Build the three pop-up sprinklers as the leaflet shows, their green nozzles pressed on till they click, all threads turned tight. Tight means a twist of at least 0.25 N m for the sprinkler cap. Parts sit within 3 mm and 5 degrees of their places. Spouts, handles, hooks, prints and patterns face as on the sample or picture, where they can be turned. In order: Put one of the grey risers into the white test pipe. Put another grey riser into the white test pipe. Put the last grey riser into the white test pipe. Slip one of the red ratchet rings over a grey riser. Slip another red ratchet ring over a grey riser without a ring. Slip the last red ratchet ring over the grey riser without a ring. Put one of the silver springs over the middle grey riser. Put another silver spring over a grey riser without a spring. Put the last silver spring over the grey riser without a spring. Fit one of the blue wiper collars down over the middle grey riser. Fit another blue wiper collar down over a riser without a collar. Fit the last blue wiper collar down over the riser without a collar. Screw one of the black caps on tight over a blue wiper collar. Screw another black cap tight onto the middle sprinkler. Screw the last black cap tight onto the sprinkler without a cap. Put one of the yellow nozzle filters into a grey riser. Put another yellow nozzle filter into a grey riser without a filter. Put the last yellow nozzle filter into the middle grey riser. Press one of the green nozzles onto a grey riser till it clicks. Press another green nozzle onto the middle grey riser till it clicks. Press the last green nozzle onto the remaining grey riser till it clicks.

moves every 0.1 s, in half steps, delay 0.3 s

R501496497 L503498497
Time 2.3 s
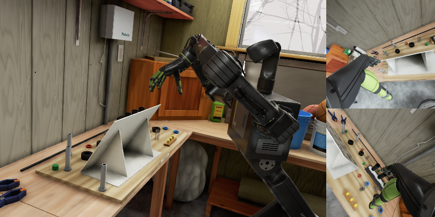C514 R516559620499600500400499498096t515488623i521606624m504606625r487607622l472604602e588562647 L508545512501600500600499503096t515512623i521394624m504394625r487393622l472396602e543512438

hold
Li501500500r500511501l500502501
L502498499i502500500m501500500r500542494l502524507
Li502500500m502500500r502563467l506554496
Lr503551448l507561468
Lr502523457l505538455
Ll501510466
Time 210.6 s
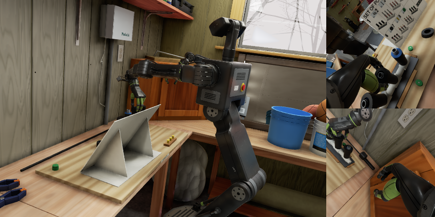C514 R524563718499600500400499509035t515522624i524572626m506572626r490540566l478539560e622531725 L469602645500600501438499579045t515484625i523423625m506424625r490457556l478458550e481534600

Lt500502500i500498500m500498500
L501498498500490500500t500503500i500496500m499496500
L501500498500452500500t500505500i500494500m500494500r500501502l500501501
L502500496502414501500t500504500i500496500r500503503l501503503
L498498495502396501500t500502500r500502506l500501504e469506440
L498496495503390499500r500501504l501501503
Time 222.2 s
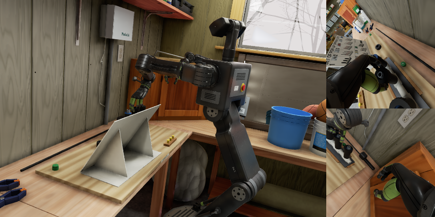C514 R524563718499600500400499509035t515522624i524572626m506572626r490540566l478539560e622531725 L469603645501600501557499582046t515484625i524423626m506424625r490460564l479461558e479527597

L500498496499610502500m501508498r500500497l500500498e480474428
L500498496499610502500
L499498497500608500500r500499497l500499498e486482415
L501498498498608499500e487500404
L502498496500608500500
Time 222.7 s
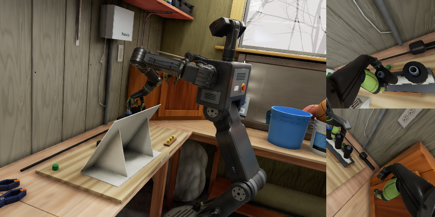C514 R524563718499600500400499509035t515522624i524572626m506572626r490540566l478539560e622531725 L469603645501600499600499493045t515483625i524423626m506424626r490460560l479461554e474519581

L502500496500604500500r500499498l500499499
L502500496500586500500e504476470
L501498498500558500500
L501498498501540498500i499510498r499499499l500499499
L502498496501534498500
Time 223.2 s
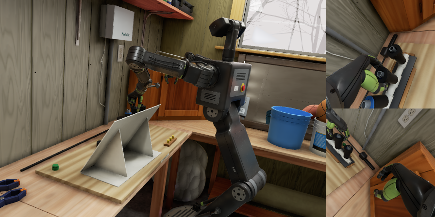C514 R523563718500600500400499509035t515522624i524572626m506572626r490540566l478539560e622531725 L469603645500600498549499413045t515483624i524422626m506423625r490459557l479460552e471517559

L502498496500532500500
L501498498497532501500e505482518
L500498500498534499500
L501498498500540500500
L501498498500546500500e487586464
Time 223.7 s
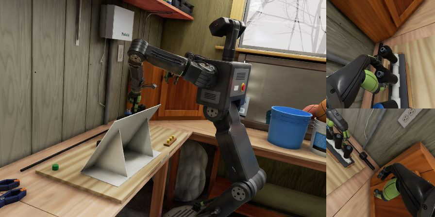C514 R524563718500600500400500509035t515522624i524572626m506572626r490540566l478539560e622531725 L469603645499600499513499401045t514482624i524423625m506423625r490458556l478458551e473510560

L501498498500548500500e490590475
L500498496500550500500
Re498500499 L500498496499560502500e498560513
L501498498499580502500
L501498498500594500500
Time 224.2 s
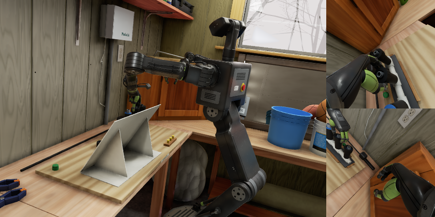C514 R523563718500600501400499509035t515522624i524572626m506572626r490540566l478539560e622531725 L469603645499600499474499404045t514483624i524423625m506423625r490458556l478458551e471524555

L501498498500604500500e506524592
L502498496499610502500
L502498496499612502500
L502498496499612502500e529502617
L502498496497610501500
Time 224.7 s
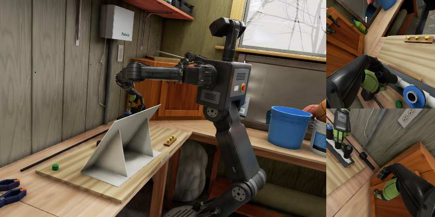C514 R524563718500600501400499509035t515522624i524572626m506572626r490540566l478539560e622530725 L469603646499600500412499453045t514483624i524423625m506423625r490458556l478458551e471536567

L502498496497612501500
L502498496499612502500e538494577
L502498496498598504500
L502498496498556504500
L500498496499518502500
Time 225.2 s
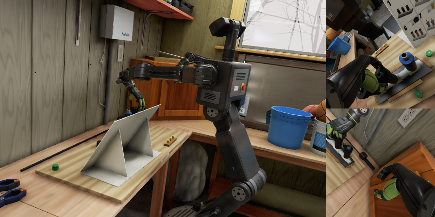C514 R524563718500600500400500509035t515522624i524572626m506572626r490540566l478539560e622530725 L469603646501600502415500552045t514483624i524423625m506424625r490458556l478458551e478537594

hold
hold
Lt500489499i499505500m500505499r500499500
Lt500497500i500501500m500501500r500499500
Lt500501500i500498500m500498500r500501500
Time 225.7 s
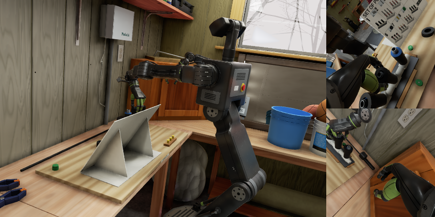C514 R524563718499600500400499509035t515522624i524572626m506572626r490540566l478539560e622530725 L469603646500600501438499578045t515483624i524423625m507424625r490458556l478458551e482536601

L500498496500490500500t500503500i500496500m500496500r500501500
L500498496502452501500t500505500i500495500m500495500r500501501l500500501
L500498496502414501500t501505500m500496500r500501504l500501504e480506463
L500498496501396498500t501503500l500501503
L500498496501392498500r500501507l501502505
L502498496503390499500t500499500l501500503e465500404
L502496496502388501500r500500504l500500503
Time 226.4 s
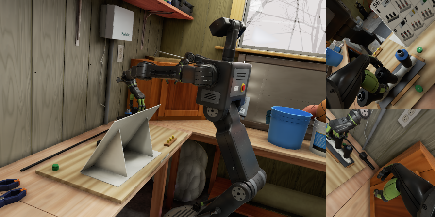C514 R524563719499600500400499509035t515522624i524572626m506572626r490540566l478539560e622530725 L469603646499600501415499553056t515489625i524418625m506418625r490459558l478459552e479537596

L502496496502388501500r500500502l500500502
L501498498503390499500e486488397
L501498498503394499500r500500501
L503496499503398499500l501500501e497462429
L503498499504416502500
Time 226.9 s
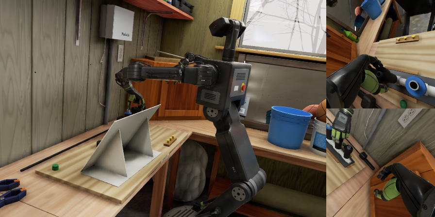C514 R524563718499600500400499509035t515522624i524572626m506572626r490540566l478539560e622530725 L469603645498600499411498455057t515489625i524417625m506418625r490460565l478460558e471537570

L503496499504436502500l501501501e502454479
L504498497503446499500
L503498499501450498500
L503498499500450500500
L504498497500452500500e502480505
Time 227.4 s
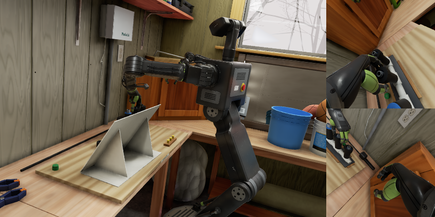C514 R524563718500600500400500509035t515522624i524572626m506572626r490540566l478539560e622530725 L469603645498600499473498404056t515489625i524417625m506417625r490460566l479461559e471527554

L504498497501452498500e499514488
L501498498501452498500e497540487
L499498497502452501500e497546492
L499498497500438500500
L500496500500420500500
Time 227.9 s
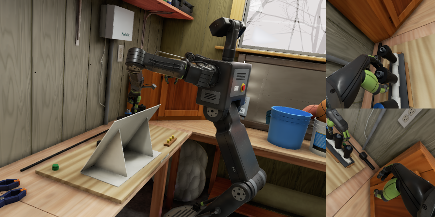C514 R524563718500600500400499509035t515522624i524572626m506572626r490540566l478539560e622531725 L469604645500600498518498402056t515489625i524417625m506417625r490460566l479461560e471520554

L502498501502408501500
L502498501502398501500
L501498498500392500500e503520589
L503498499500390500500
L503498499500388500500e516524597
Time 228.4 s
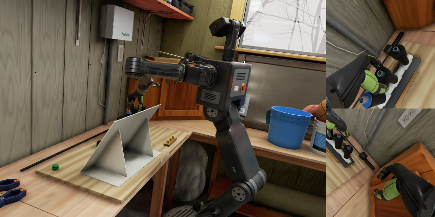C514 R524563718500600501400500509035t515522624i524572626m506572626r490540566l478539560e622531725 L469603645501600499574499433056t515489625i524417625m506417625r490460566l479461560e470530557

L504500497501388498500
L504500497499390497500e524504586
L504502497499390497500e528474588
Re496506500 L501496498500390500500t500496500i499505500m500505500e531454587
L501496498500390500500e531460573
